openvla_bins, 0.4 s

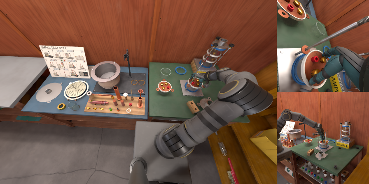R 454 -83 731, 19 46 87, -47 -73 49, 78, tips 13 -7 104, 18 82 106, 4 84 106. Base. Camera 667, 0 -54 -84

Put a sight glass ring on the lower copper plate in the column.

128 125 123 128 128 128 251 128 128 128 128 129 128 128 128 128 128 128 128
